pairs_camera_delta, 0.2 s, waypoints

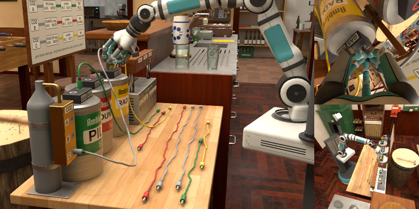R -195 -178 1490, -63 68 37, -71 -70 7, 9, tips 0 -11 142, 11 -4 143, 10 9 143, -9 9 143, -11 -3 143. Base. Camera 547, 0 -96 -27

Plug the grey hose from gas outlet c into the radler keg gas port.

position x=+0 y=+19 z=+5 rotation rx=-0.6 ry=+0.4 rz=-1.6 grip=-9 thumb thumb_x=+0 thumb_y=+13 thumb_z=-8 index index_x=-23 index_y=+8 index_z=-17 middle middle_x=-18 middle_y=-19 middle_z=-18 ring ring_x=+17 ring_y=-20 ring_z=-18 little little_x=+24 little_y=+8 little_z=-17 | base forward=+0 left=+0 turn_left=+0.0
